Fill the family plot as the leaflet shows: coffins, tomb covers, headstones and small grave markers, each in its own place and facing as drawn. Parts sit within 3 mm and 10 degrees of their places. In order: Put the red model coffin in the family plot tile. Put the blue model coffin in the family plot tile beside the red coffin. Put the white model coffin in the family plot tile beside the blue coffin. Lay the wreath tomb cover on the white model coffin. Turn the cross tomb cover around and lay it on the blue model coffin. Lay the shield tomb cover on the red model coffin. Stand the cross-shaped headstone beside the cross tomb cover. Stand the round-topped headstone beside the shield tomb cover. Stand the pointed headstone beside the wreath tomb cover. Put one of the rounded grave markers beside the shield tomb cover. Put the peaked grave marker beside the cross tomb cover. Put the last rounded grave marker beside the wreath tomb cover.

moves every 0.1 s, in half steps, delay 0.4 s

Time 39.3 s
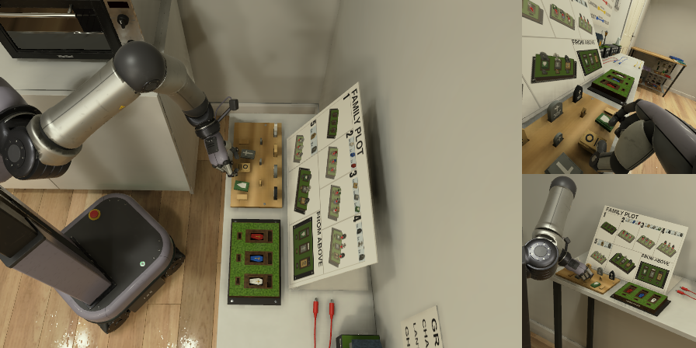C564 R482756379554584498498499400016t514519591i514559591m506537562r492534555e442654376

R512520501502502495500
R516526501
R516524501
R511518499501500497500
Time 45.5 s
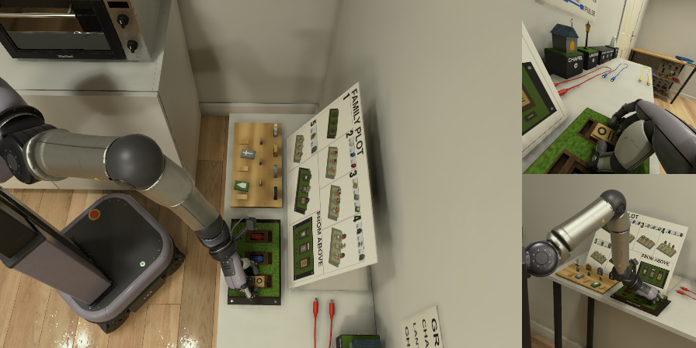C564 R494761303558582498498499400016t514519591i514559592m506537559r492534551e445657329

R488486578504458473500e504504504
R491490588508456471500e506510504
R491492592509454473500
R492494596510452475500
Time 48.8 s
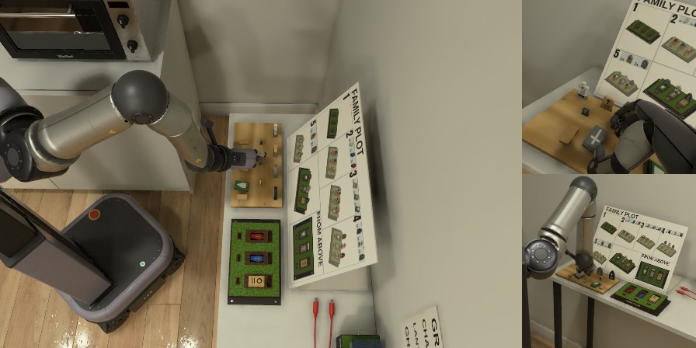C564 R487759389506586551599500490025t513513591i513566592m506537562r492534555e445651357

R498512510t500504500i500496500
R499506507497500499500t501505500i501495500
R499502503496500500500i501495500
Rt500499500i500499500
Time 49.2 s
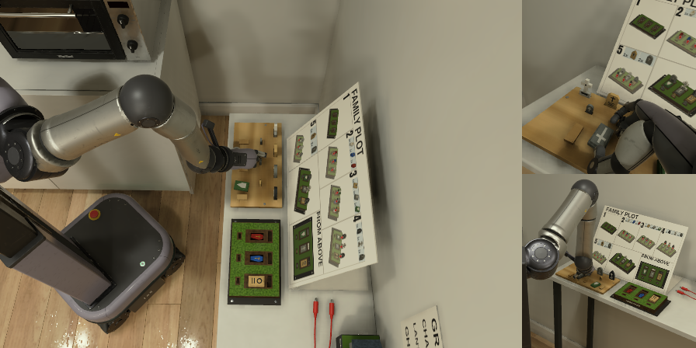C564 R488762391505585553599501490025t513513591i513566592m506537562r492534555e447655358

Rt500500499i500497499m500500499r500500499
Rt499502499i500496498m500500498r500500498
Rm500500497r500500497
Rt500505499i501496499
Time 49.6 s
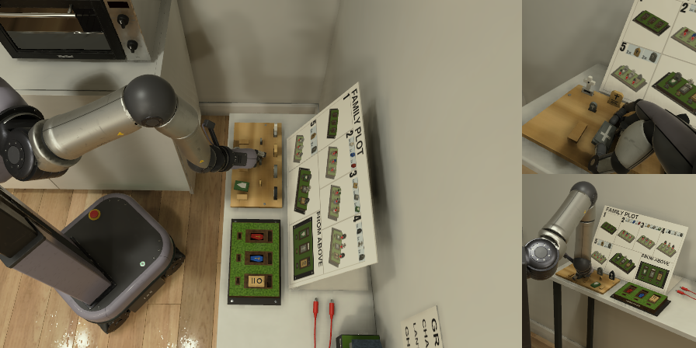C564 R488764392505585552599500490021t514516591i514562592m506537562r492534555e448656359

Ri501495499m500500497r500500498
R498498501t500506499i501494499r500500498
R499486498500502500500t500504499m500500497r500500498
R499474494500506500500t500502499i500496499r500500498
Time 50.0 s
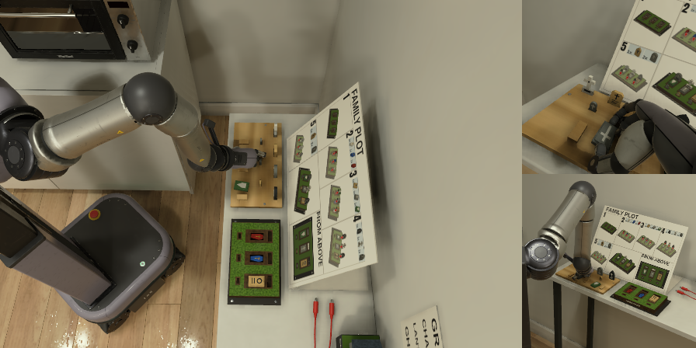C564 R488764392505586551599501490021t514516590i514562591m506537560r492534554e447656360

R498468487502516499500r500501498
R497470481502528499500r500501499
R499476476504540500500
R500480469504548500500
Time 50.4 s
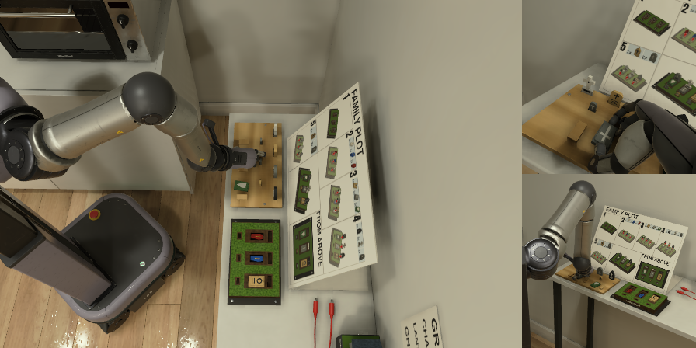C564 R488763391505586551599501489021t514516591i514562592m506537557r492534551e447656360

R502484463504552500500
R502486459506554499500
R501490457506554499500
R500492455505554497500
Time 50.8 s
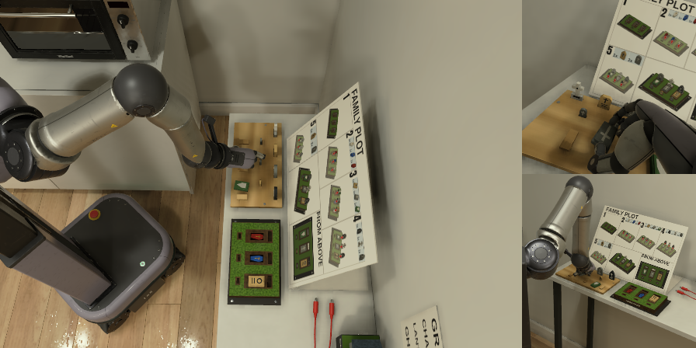C564 R488759389512585551597501475020t514516591i514562592m506537556r492535549e445651361

R500492455504554498500
R500494455504552498500
R500494455504554498500
R500494455504554498500
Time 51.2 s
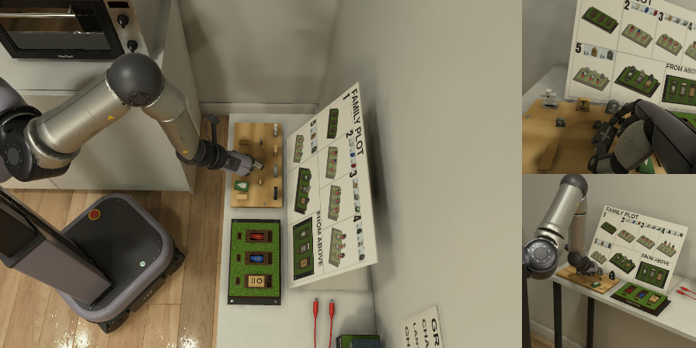C564 R489757382527583549586502449020t514516591i514562592m506537556r492535549e442649365

R502494454502554499500
R502496454502554499500
R502496454502554499500
R500498455502554499500
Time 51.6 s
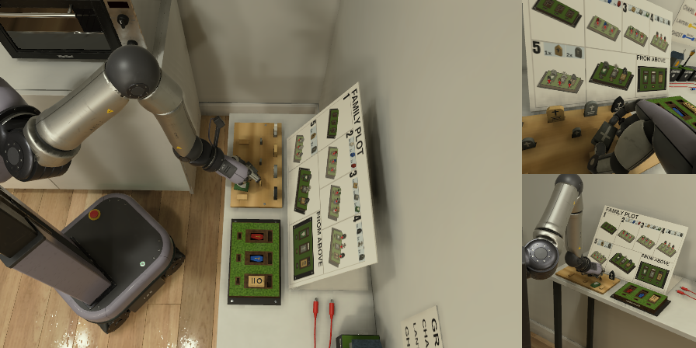C564 R490756375540582541568503427020t514516591i514562592m506537556r492535549e441649369

R500496455502554499500
R502496454502552499500
R502498454503552501500
R502498454503554501500
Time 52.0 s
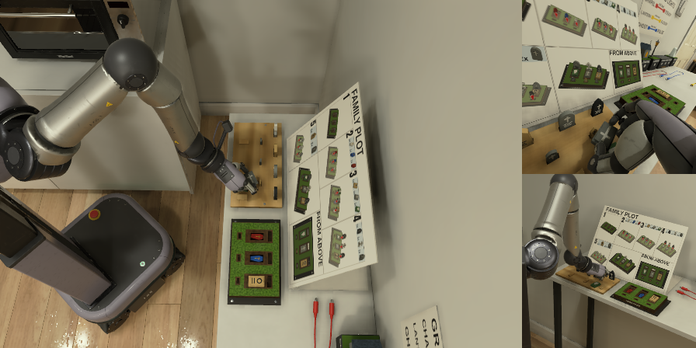C564 R490756367550581529545504411020t514516591i514562592m506537556r492535549e439649373

R502498454503554501500
R502498456503554501500
R502498456503554501500
R502498454501554502500t499502499
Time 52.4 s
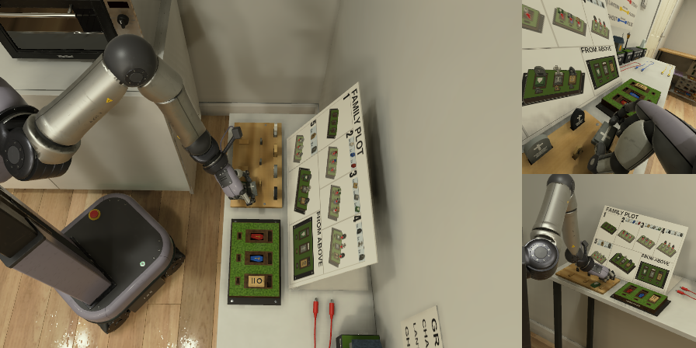C564 R491756360557581515519505402020t514516591i514562592m506537556r492535549e439650376

R502498454502554504500
R502498454502554504500
R502498454504554503500
R502498454504554503500
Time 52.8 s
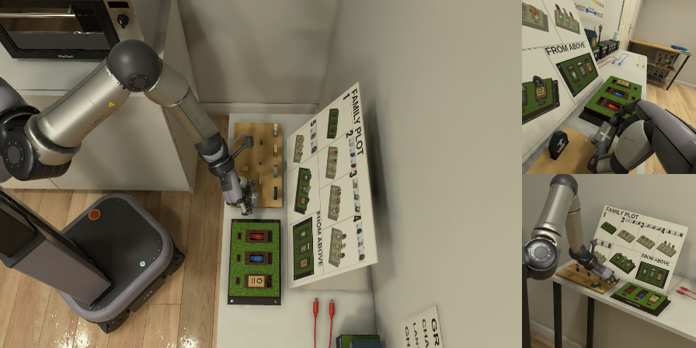C564 R492755352559581500490507401020t514516591i514562592m506537556r492535549e440651374

R502498454504554503500
R502498454504554503500
R502500454504554503500
R502500454505554502500
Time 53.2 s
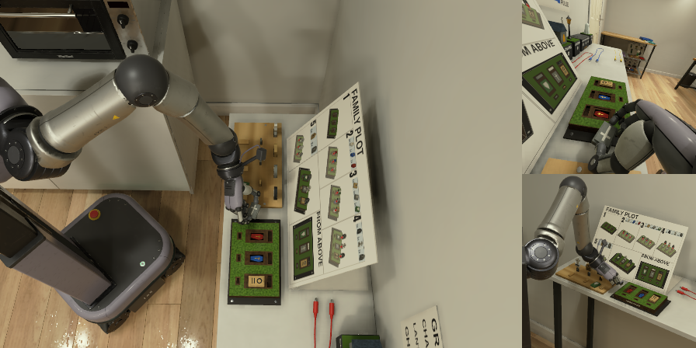C564 R493755345555582484462507408020t514516591i514562592m506537556r492535549e444653367

R503500453506552504500
R503500453506552504500
R503500453506552504500
R503500453505552502500
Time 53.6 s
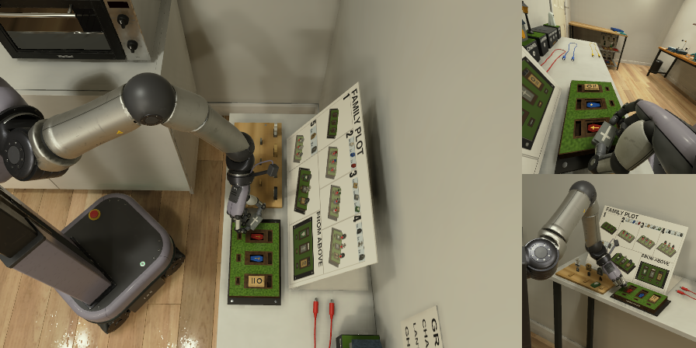C564 R493755337547583471437509422020t514516591i514562592m506537556r492535549e447656360

R503500453507554501500
R504500455507554501500
R504502455509554500500
R503502458507552501500
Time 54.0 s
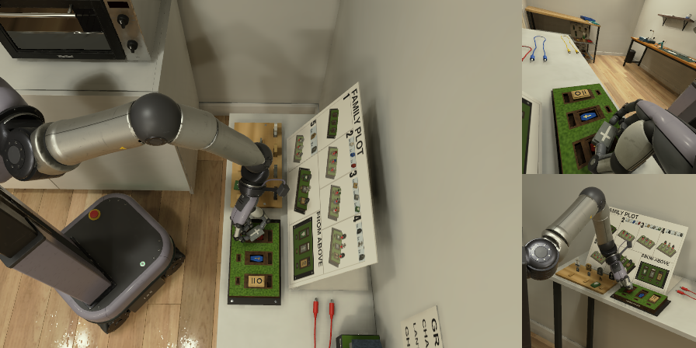C564 R493756330536585462418510443020t514516591i514562592m506537556r492535549e450660352

R503504462507548501500
R503506470506544499500
R500510478506534499500
R501512484504524498500e505534475
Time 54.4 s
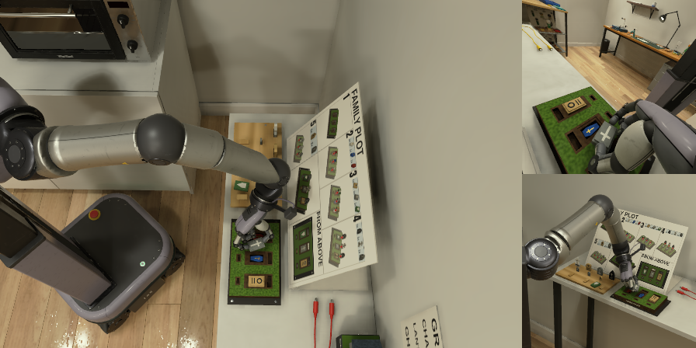C564 R494756322524587457406511469020t514516591i514562592m506537556r492535549e452665345

R500510491502514499500
hold
hold
hold
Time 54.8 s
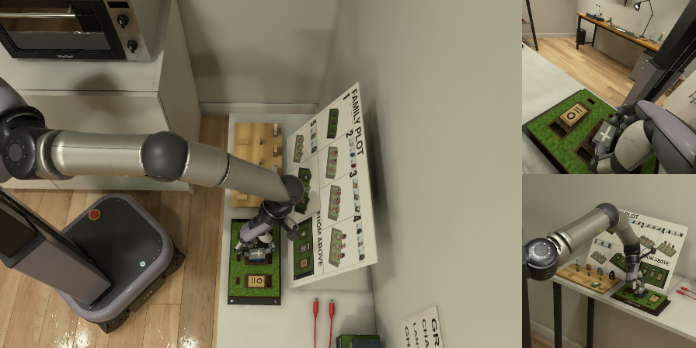C564 R494758318514589456401512491020t514516591i514562592m506537556r492535549e453672340

hold
R496504502499500503500
R496510500498502505500
R493510499
R492506497497502504500
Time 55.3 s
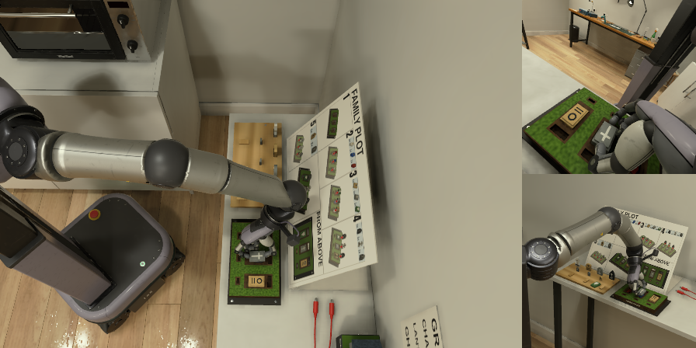C564 R494759317513589456401512496020t514516591i514562592m506537556r492535549e453674338

R495504498491502509500
R497504499488502515500
R501504502485500519500
R499504503488500517500
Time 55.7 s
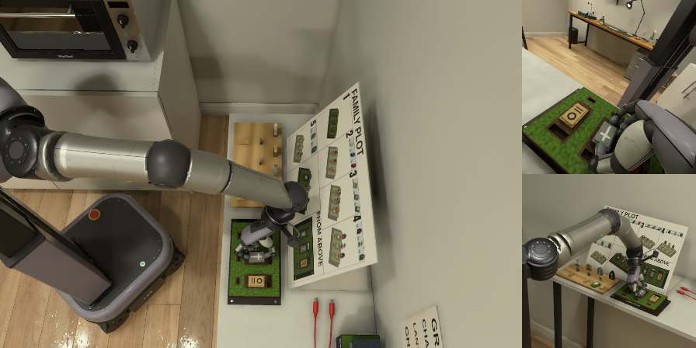C564 R494760317510589455401510496020t514516591i514562592m506537556r492535549e454676338

R499502503492500511500
Rt499502499
hold
Rt499503499
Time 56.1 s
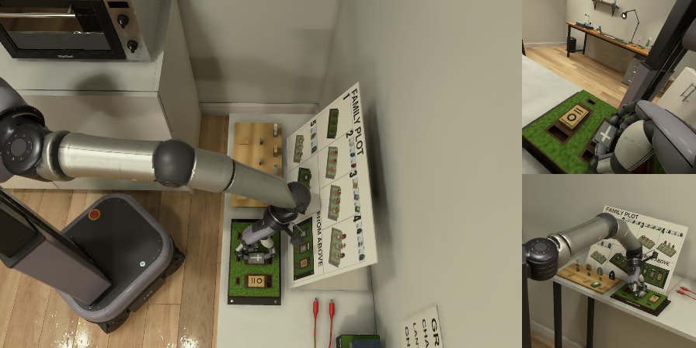C564 R494761316503586450400502497020t514516591i514562591m506537556r492535549e455681341

Ri501495499
Rt499504499m500501499r500501499
Ri501496499
R498500501497500499500t500501500i500499500m500500499r500499500
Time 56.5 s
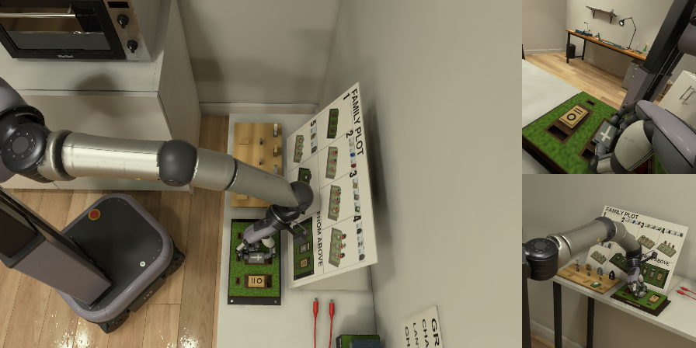C564 R494761316500585447400498497020t514516591i514562591m506537556r492535549e456685344

R498500501496500500500t500499500i500501500m500499501r500499501
Rt499497500i499502500
Rt498496500i499504500
Rt499497500
R496496502
R496488506502500499500t500499500
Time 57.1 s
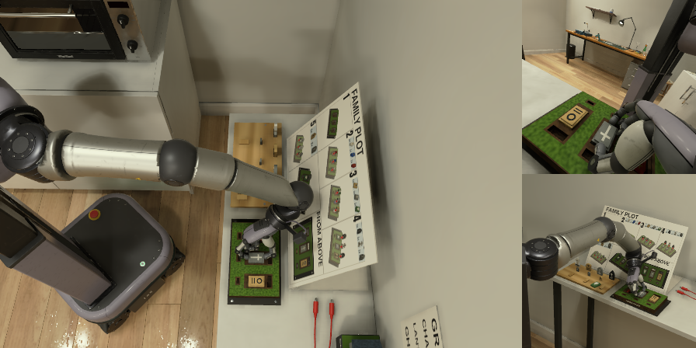C564 R494761316500585447400499497021t514516591i514562592m506537555r492535549e456685344

R496480513503498501500t501504500i501496500m499500506r500499506
R494476523503490501500i501495500
R489476532502480499500i501495500
R487478545500468500500t500502500i500496500
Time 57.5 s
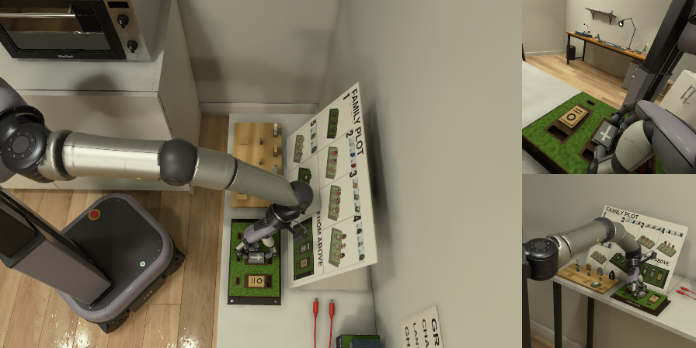C564 R494761316500584446400498497026t513513590i513566592m506536556r492535550e456686345

R482482554499458498500
R479486560499452498500t500502500
R476488564499450498500t500503500
R475490566499450498500t500501499i500497499
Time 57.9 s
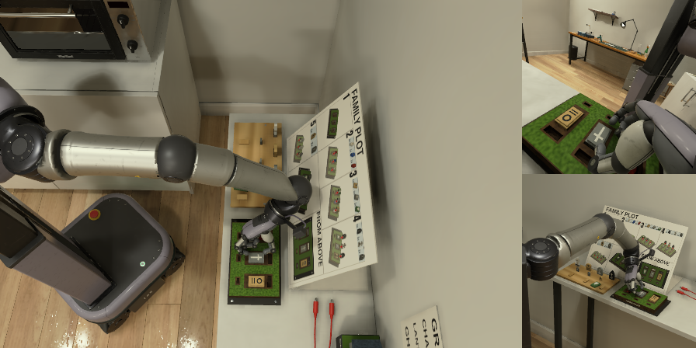C564 R493759319502585447400498493020t514516590i514561592m505536562r492534555e455681345

R474492567499450498500t500501500i500500499
R474494567499450498500i500501500
R474496567500448500500
R474496567500448500500
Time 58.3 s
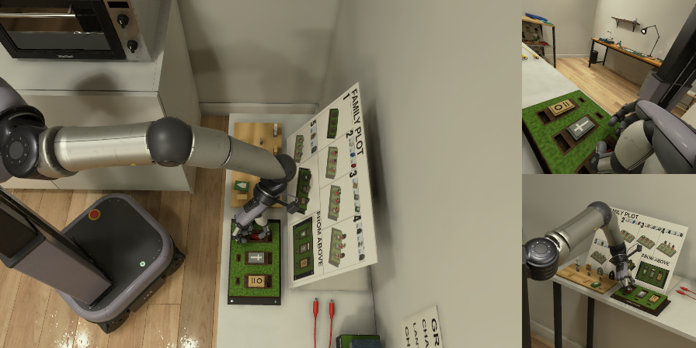C564 R491757328515584449405499470016t514519591i514559592m505536562r492534555e454671348

R474498567500448500500
R475498566499448498500
R475500566499448498500
R475500566499450498500
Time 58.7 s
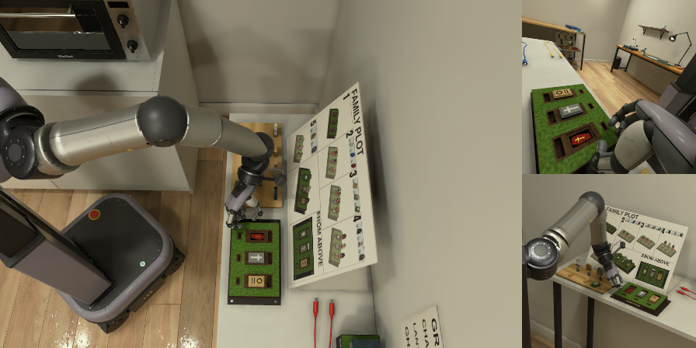C564 R488756338529584454416499446015t514520591i514559591m505536562r492534555e451664355

R474500567499450498500
R475500566499450498500
R477502565500448500500
R481504559500452500500
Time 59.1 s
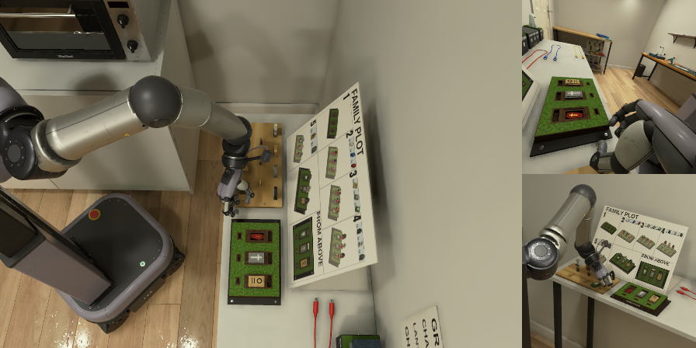C564 R485756349541584464434499425015t514520591i514559591m505536562r492534555e449659362

R484508553502456499500
R491512540500464500500
R497514526500474500500
R501512515500484500500
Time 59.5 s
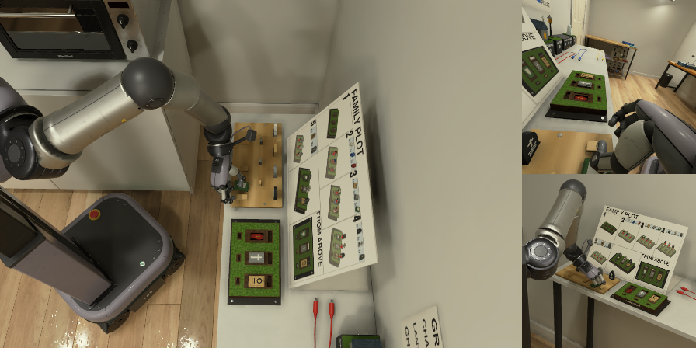C564 R482756359550583475457499410015t514520591i514559591m505536562r492534555e445656369

R501506506
hold
hold
hold
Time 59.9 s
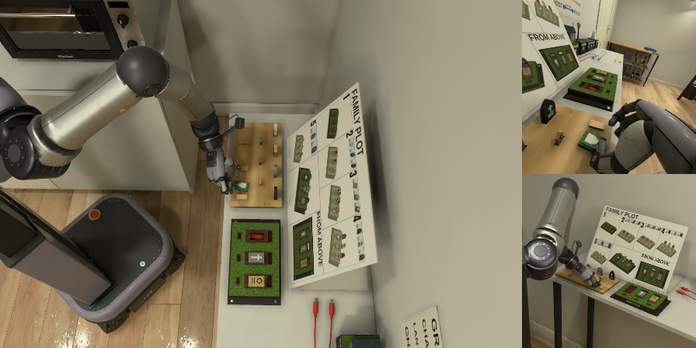C564 R481758367554583486477499403015t514520591i514559591m505536562r492534555e443655374

hold
R505508497501498497500
R513518495502496495500
R517524494
R517522494500498496500
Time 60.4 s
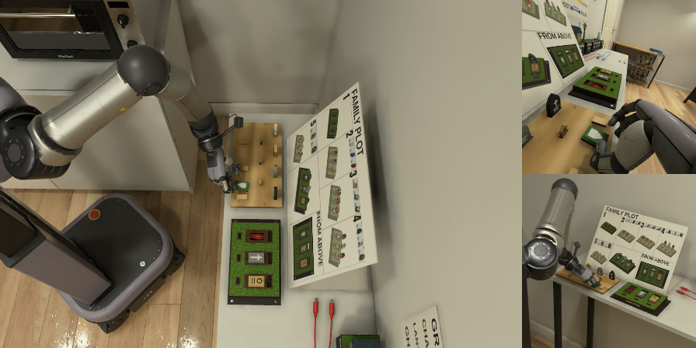C564 R481759367554583489480500402015t514520591i514559591m505536562r492534555e443656375

R512518496
R507512496t501504500i500496500
R504506498501500502500t501505500i500495500
R502502499502500504500i501495500
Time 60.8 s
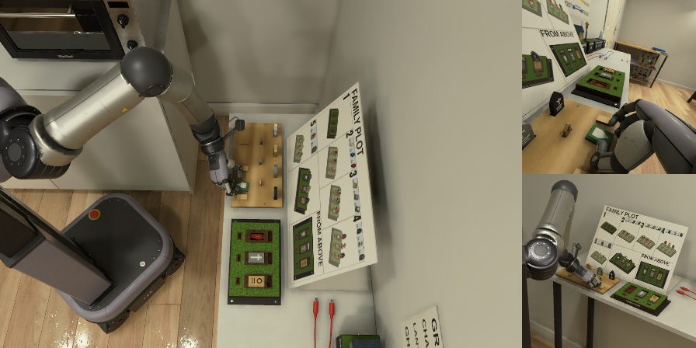C564 R483761367556582490482500402015t514520591i514559591m505536562r492534555e444657376

Rt500501500
Rt500500499i500498499
Rt500503498i500496498m501500498r500500498
Rt500506497i501494497m501500497
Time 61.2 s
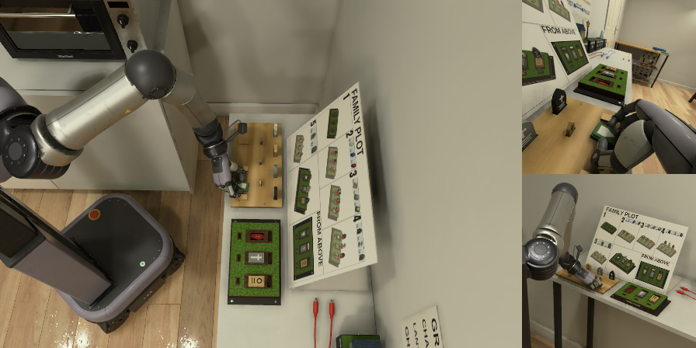C564 R484763366556582490482500402011t514522591i514556592m505536562r492534555e445660376

Rr500500497
Rt500507498i501493498m500500497
R498496501r500500498
R499486498m500500497r500500498
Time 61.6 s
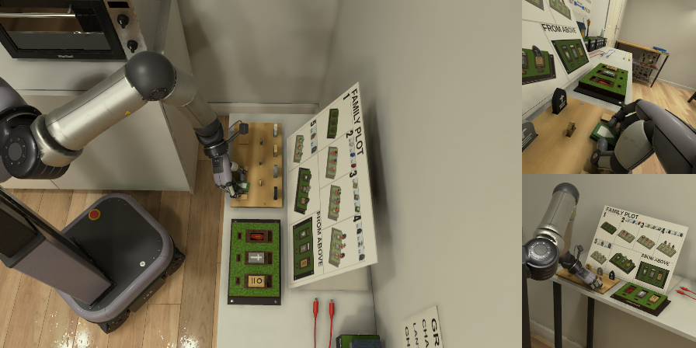C564 R485764366555583490482501402011t514522590i514556591m505536561r492534554e445660376

R500472491501498502500
R507462470502496504500t501507497i501493497m500500497r500500498
R514460444504492504500
R522468415507490505500m500500498r500500498
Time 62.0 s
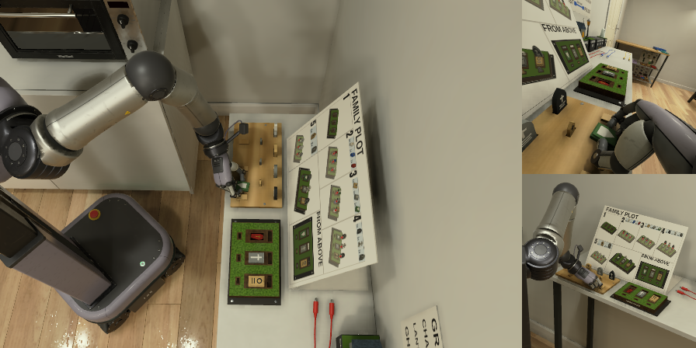C564 R485763366555583490482501402011t514522591i514555592m506536557r492534552e445660376

R527478394508488507500
R532486383509486509500
R532492378509486509500m500501499r500501499
R530498386507486510500
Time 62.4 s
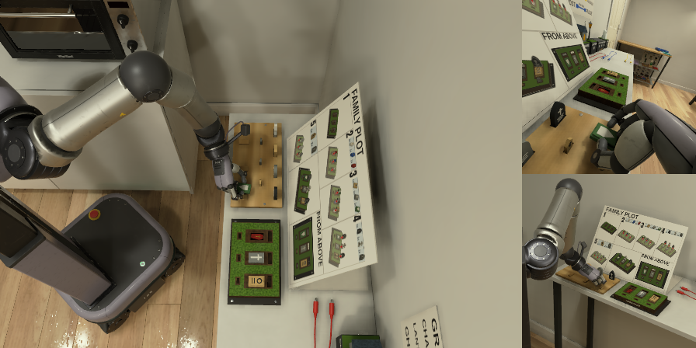C564 R486758361554584493484502401011t514522591i514555592m506537554r492534549e444655371

R525502400506488508500
R518508426
R511514447504494503500r500501499
R505512470
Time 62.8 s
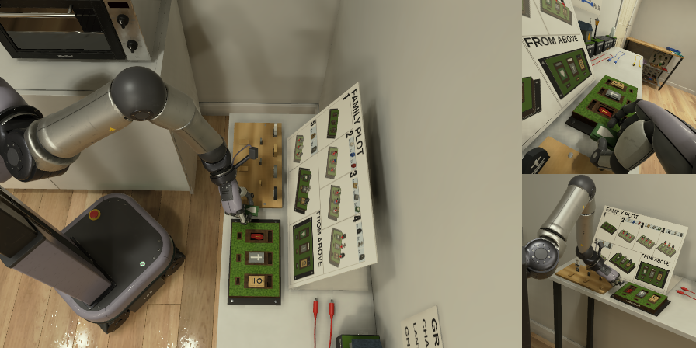C564 R491757344551586501491506401011t514522591i514555592m506537553r492534548e444650359

hold
hold
hold
hold
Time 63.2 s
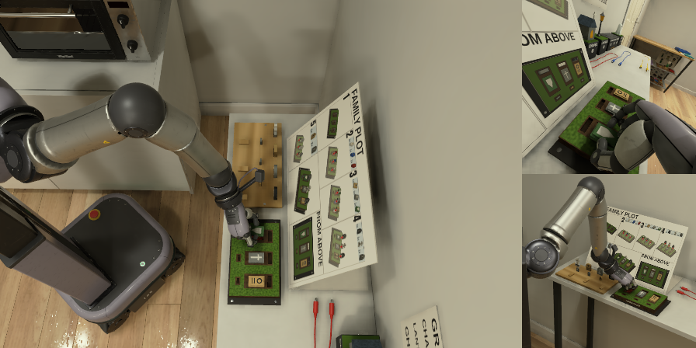C564 R494758333548588506495509400012t514522591i514555592m506537553r492535547e445650350

R498504501499498498500
R498510501498494496500
R499510498
R503506496496496497500
R501504497492498493500
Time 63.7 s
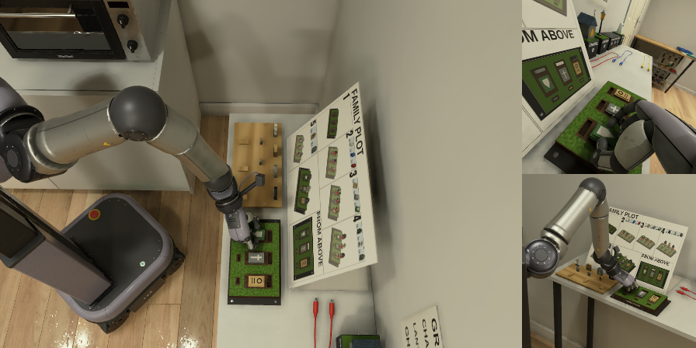C564 R494759331548588506496509400012t514522591i514555592m506537553r492536547e445651349

R499504498486498485500
R496504502484498481500
R496504502486500482500
hold
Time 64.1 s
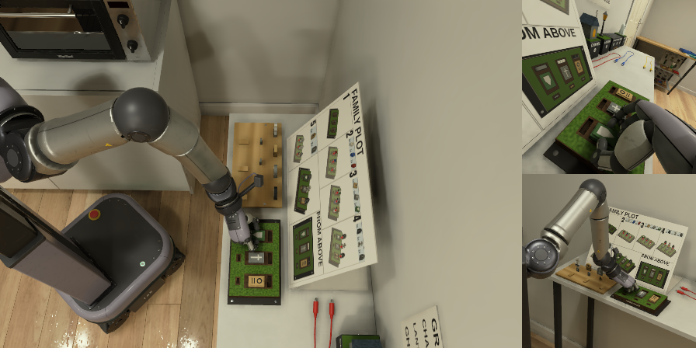C564 R495760331549587506498508400012t514522591i514555592m506537553r492536547e446652349

hold
R498500501
hold
hold
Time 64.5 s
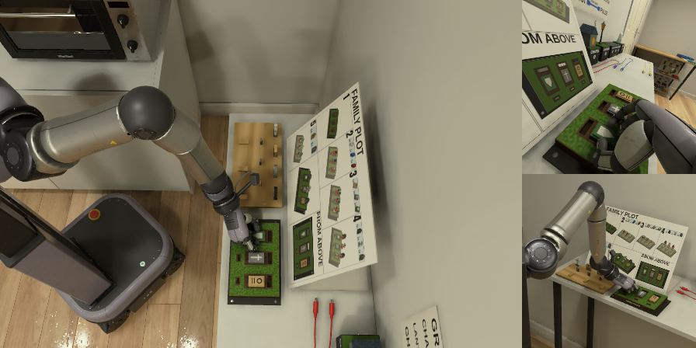C564 R495761331555583500500501400012t514522591i514555592m506537553r492536547e448655352

R498500501499500498500t500503499i501496499
Rt499500500i500499500
R498500501500500496500t500498500i500502500
Rt499497500i499503500
Rt499496500i499504500
R498496501500500500500t500499500m500500502r500499502
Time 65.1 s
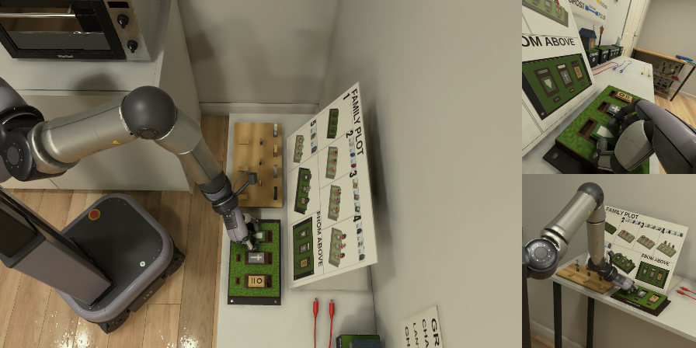C564 R495761331557582499499499400012t514522591i514555592m506537553r492536547e448656353

R496492500499500503500m500500505r500499504
R494486501500500504500m500498506r500499504
R491478500m500499506r500499505
R491472500m500500504r500499505
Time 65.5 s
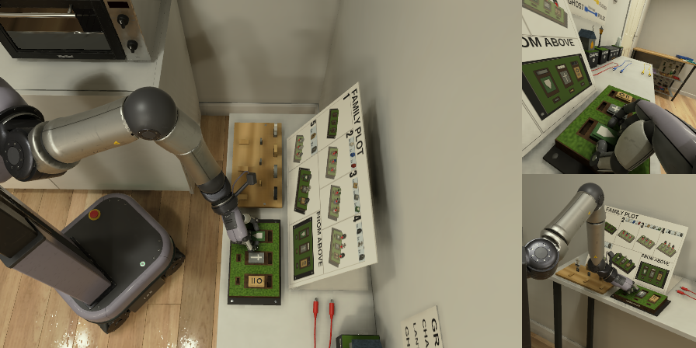C564 R495761331559581499499499400016t514519591i514558592m506537553r492536547e448656353

R494476501m500501503
hold
hold
hold
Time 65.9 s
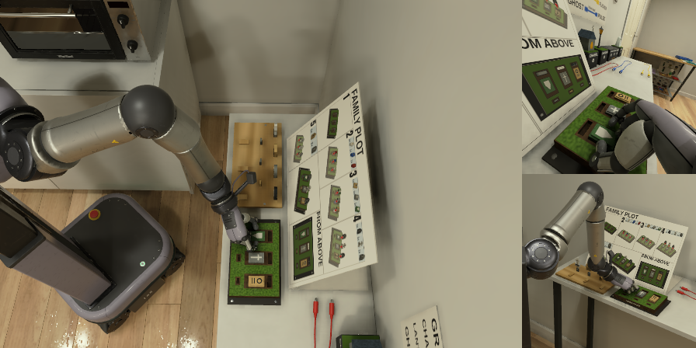C564 R494760331557582499499499400016t514519591i514559592m506536559r492534552e447655353

hold
Ri500501501
Rt501495507i499507508
Rt500485513i498518513
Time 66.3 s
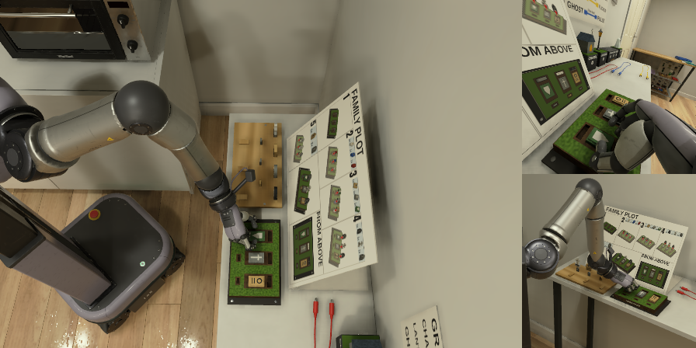C564 R494757331557582499499499400016t514519591i514559592m506537562r492534555e446652353

Rt500475512i499523510
Rt499477505i501518503
Rt498486500i501510499
Rt499493498i501509497
Rt499497499i500510497
Ri501511496
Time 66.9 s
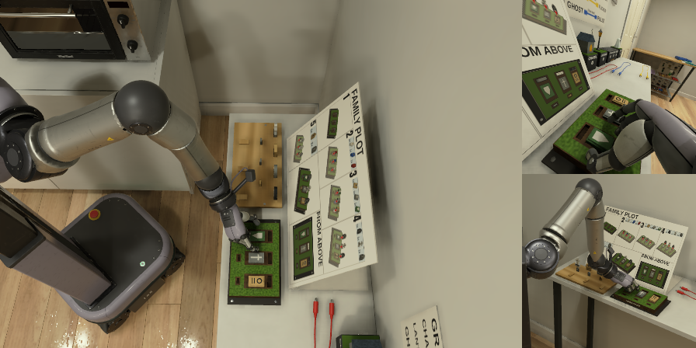C564 R494757331557582499499499400041t514504604i512579605m506537562r492534555e446652353

Ri501512496
Ri500513495
Ri500513495
R497498495t500509501i499502498
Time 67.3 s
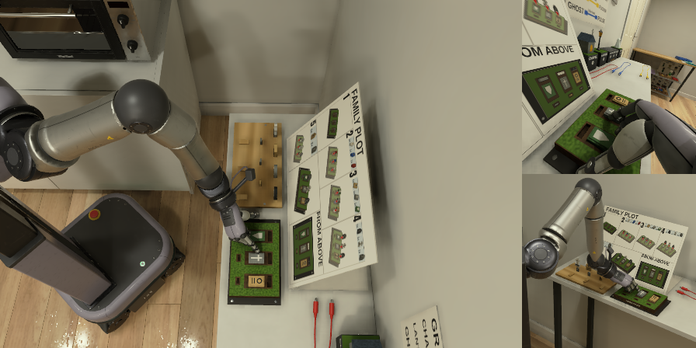C564 R494757331557582499499499400057t513490603i513582606m506537562r492534555e446652353

R492486497t500517502i499491500
R487472505t500515501i500490500
R485460537501500497500t500512500i500492499
R487456572499500494500t500511499i500492499
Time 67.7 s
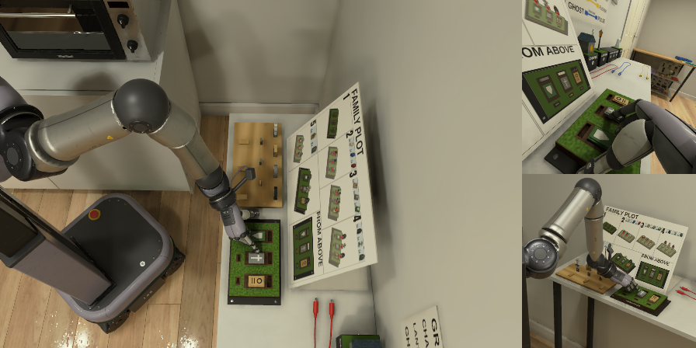C564 R494757332557582499500499400059t512489603i513584605m506537562r492534555e446652353

R493464605500500491500t500511500i500489500
R501474625500500491500t500504500i500490500
R505484639500500491500t500502500i500495500
R509488646500500491500t500499500
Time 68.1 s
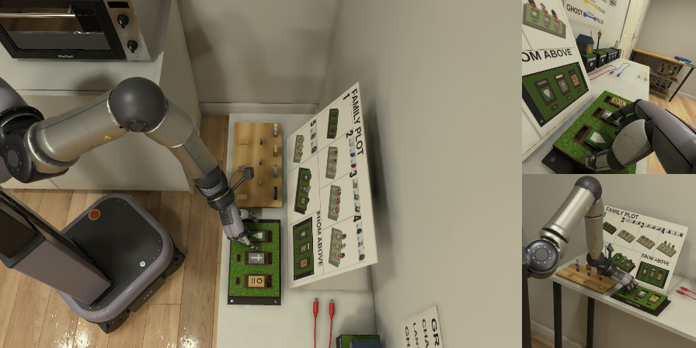C564 R492754332557582499499499400036t513506605i513574606m506537562r492534555e444649354

R510492648500500491500t500503499i500495499
R511496649500500491500t500502500i500499500
R511500649500500491500t500503500i500497500
R512502648502500490500t500501500i500501500
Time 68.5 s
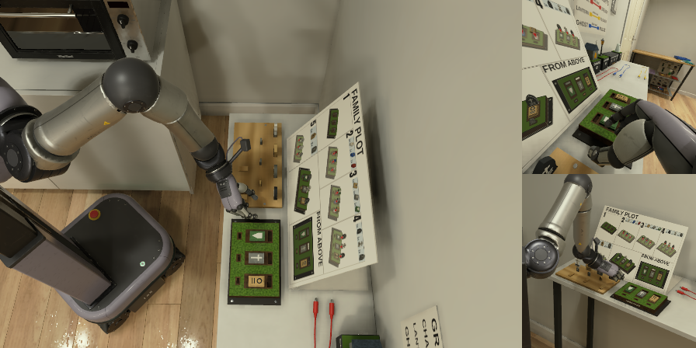C564 R492749349561579499499499400023t512514604i512563605m506537562r492534555e442647362

R512502648502500490500i500501500
R514502648503500492500
R516504638501500493500
R517508626501500493500
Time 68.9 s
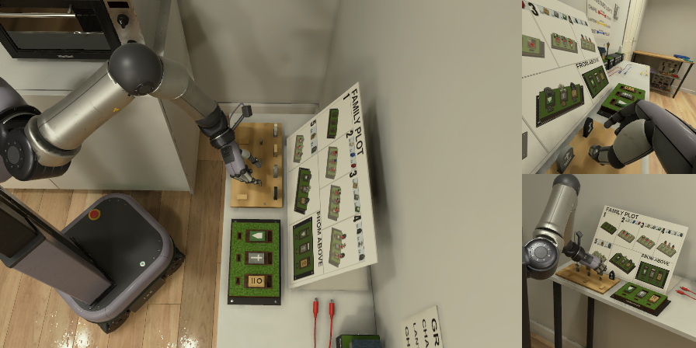C564 R495748372565576498499499400020t513517604i512561605m506537562r492534555e441651373

R520514597501500493500
R520518571
R515516539
hold
